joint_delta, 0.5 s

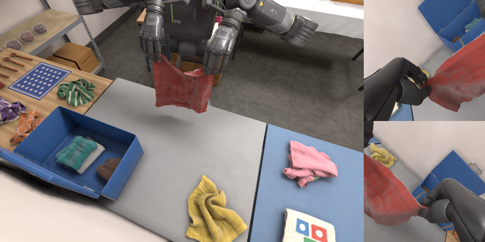R joints 108 23 -76 114 62 -98 81, 461 -12 1112, 17 1 -99, 98 7 17, 0, tips 14 40 125, 21 53 126, 3 50 126, -12 47 122, -27 49 110. L joints 95 55 -62 119 70 -83 46, 480 187 1113, 17 -5 -98, -95 27 -18, 1, tips 19 -43 122, 20 -61 126, 4 -57 125, -12 -52 121, -28 -55 109. Torso joints 262. Base. Camera 965 214 1514, -53 -14 -84, -25 97 0

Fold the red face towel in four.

R500500500500500500500501t503526489i499486494m501492496r500500500l500500500 L500500500500500500500499t499488495i499513496m500504499r500500500 B500500500
